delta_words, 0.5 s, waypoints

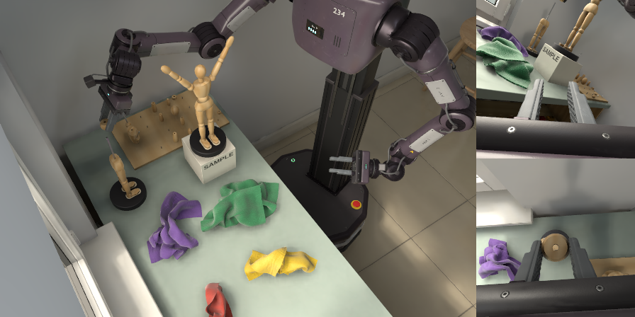R -404 1091 907, -42 87 -27, -55 0 84, 33. L 305 1366 939, -99 -12 5, 9 -43 90, 30. Base. Camera 2207, -1 82 58, 100 2 0

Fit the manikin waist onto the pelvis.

R left 4 down 21 near 24 tipaway 1 close 10 L right 0 tipaway 0 B500500500
